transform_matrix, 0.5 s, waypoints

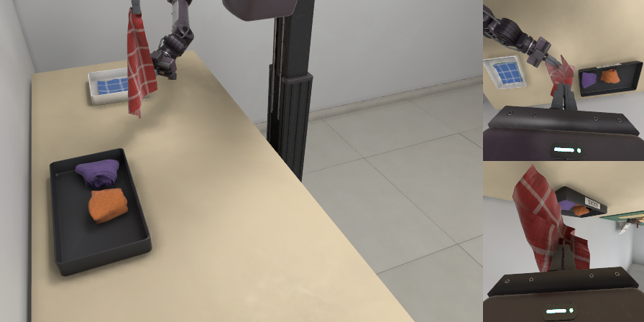R 467 70 201, 70 66 -27, -70 72 -5, 2. L 459 100 444, 5 -1 -100, 25 97 0, 2. Base. Camera 632 1336 803, -30 -75 -60, -93 37 0
right matrix: -0.157 -0.696 0.700 0.467 -0.223 0.716 0.662 0.070 -0.962 -0.053 -0.267 0.201; gripper: 0.002
left matrix: -0.968 0.247 0.050 0.459 0.247 0.969 -0.015 0.100 -0.052 -0.002 -0.999 0.444; gripper: 0.002
base: 0.000 0.000 0.000

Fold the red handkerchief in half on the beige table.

right matrix: -0.205 -0.774 0.599 0.473 -0.417 0.623 0.661 0.035 -0.885 -0.115 -0.451 0.218; gripper: 0.003
left matrix: -0.878 0.476 0.045 0.464 0.476 0.879 -0.019 0.123 -0.049 0.005 -0.999 0.445; gripper: 0.003
